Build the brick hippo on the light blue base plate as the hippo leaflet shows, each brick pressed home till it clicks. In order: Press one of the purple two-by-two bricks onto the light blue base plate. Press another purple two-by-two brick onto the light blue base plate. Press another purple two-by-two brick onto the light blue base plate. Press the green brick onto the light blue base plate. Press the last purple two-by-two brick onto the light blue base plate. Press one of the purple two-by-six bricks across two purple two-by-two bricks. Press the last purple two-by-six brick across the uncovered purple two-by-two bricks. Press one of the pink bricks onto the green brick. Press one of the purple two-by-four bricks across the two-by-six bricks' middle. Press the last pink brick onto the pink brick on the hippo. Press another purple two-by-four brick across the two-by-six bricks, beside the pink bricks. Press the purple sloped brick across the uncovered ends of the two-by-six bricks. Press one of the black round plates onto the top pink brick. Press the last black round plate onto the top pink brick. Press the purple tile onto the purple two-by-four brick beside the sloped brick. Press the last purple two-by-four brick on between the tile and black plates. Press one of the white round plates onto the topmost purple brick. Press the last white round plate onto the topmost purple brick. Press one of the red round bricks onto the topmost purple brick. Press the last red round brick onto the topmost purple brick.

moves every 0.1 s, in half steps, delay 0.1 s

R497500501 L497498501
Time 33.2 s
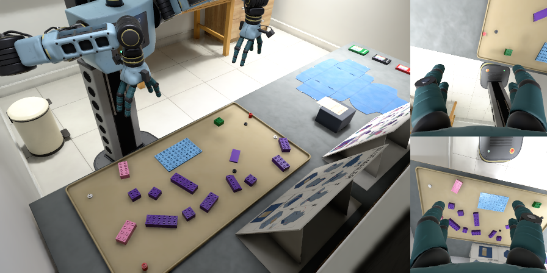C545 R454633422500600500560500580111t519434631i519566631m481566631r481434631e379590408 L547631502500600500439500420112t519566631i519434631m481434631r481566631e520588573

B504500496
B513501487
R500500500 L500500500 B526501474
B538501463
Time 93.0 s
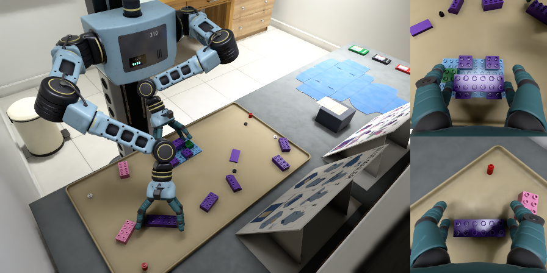C545 R475690348500578437400500500109t519437631i519563631m481563631r481437631e409610391 L478684425542578453425500433112t519566631i519434631m481444634r481557634e520610475

Lm500493498r500506498
Lm500493498r500507498
Lm500494498r500506498
Rt500506500i500494500m500494500r500506500 L501494503
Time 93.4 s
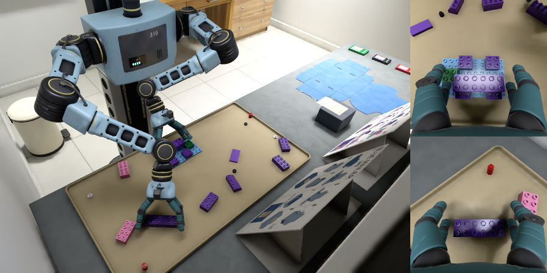C545 R475690348500578437400500500109t519437631i519563631m481563631r481437631e409610391 L478684425542578453425500433112t519566631i519434631m481437632r481563632e520610475

R499500504t500512500i500488500m500488500r500512500 L502472501
R499502504i500488500m500488500r500512500 L510448502
Rt500511500i500489500m500489500r500511500 L539438498500502500500
Rt500501500i500498501m500497501r500503501 L578444494500504500500
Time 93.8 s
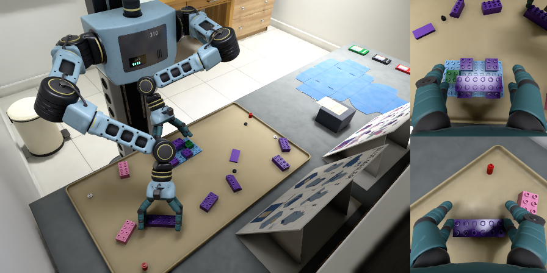C545 R475690348500578437400500500087t519448631i519552631m481554631r481446631e409610391 L479680425542578453425500433112t519566631i519434631m481434631r481566631e521608475

R501500503t500508501i500486502m500483502r500518502 L615464492500506500500
Rt500517500i500470499m500466500r500534500 L639480490500506500500
Rt500526499i500459495m500454496r500546496 L651492488500506500500
Rm500454495 L655496488500506500500
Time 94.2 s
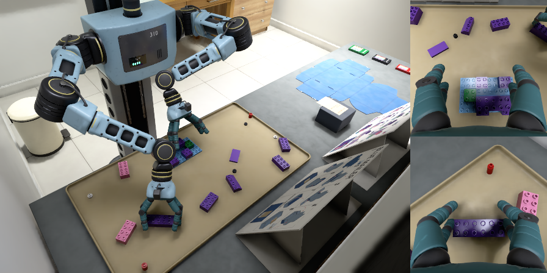C545 R475690348500578437400500500057t519461632i519534633m481553631r481447632e409610391 L496674423540578452423500436112t519566631i519434631m481434631r481566631e533602485

Rt500489499i500518499m500492499r500508499 L658498487498506499500
Ri500530501m500491499r500509499 L657498489498506499500
Rm500489499r500510499 L657500489498506499500e546496585
R499494502m500487500r500512500 L657502489500506500500e535498574
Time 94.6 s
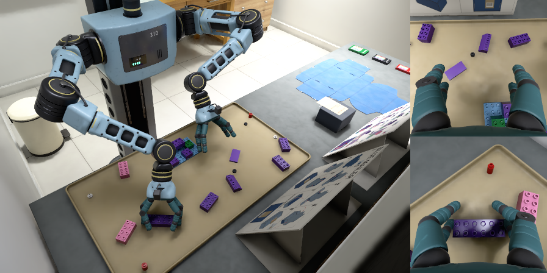C545 R475690348500578437400500500061t519458631i519536632m481554630r481447630e409610391 L521674420538578450421500439112t519566631i519434631m481434631r481566631e544601500

R499468504m500485500r500514500 L657506489500506500500e528502565
R499442513500496500500m500484500r500516500 L657510489498508499500e522508554
R505430543500486500500i500501500m500483500r500517500 L657516489499508497500e517516539
R509432581500476500500m500481501r500519501 L657518489
